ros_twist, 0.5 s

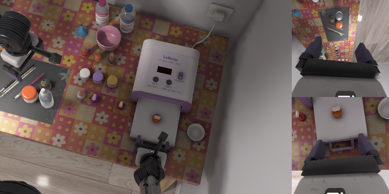R 388 -499 44, 73 4 -68, 5 -100 0, 90. L 440 -83 358, 0 -3 -100, -97 26 -1, 94. Camera 27 -415 1426, 36 -1 -93, 24 -96 11

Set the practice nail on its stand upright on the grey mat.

right_twist: {linear: {x: 0.148, y: 0.009, z: 0.039}, angular: {x: 0.00, y: 0.02, z: 0.00}}
right_gripper: {position: 0.056}
left_twist: {linear: {x: 0.000, y: 0.000, z: 0.000}, angular: {x: 0.00, y: 0.00, z: 0.00}}
left_gripper: {position: 0.094}
